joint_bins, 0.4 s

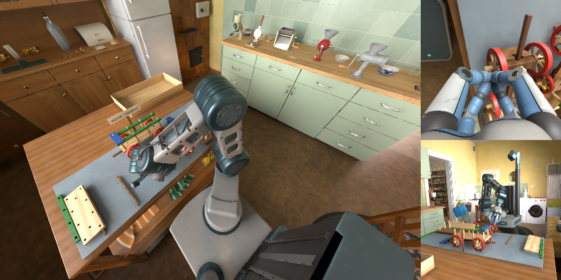R joints 50 -124 5 129 33 46 90, 371 83 884, 34 -19 -92, 70 -60 38, 7, tips 0 -13 157, 13 0 157, 0 12 158, -13 0 157. Torso joints 524. Base. Camera -2 114 1489, 47 -40 -79, -65 -76 0

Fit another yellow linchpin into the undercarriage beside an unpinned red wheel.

114 131 110 133 137 143 127 33 128 120 129 138 128 130 128 138 130 120 128 130 129 128 128 128
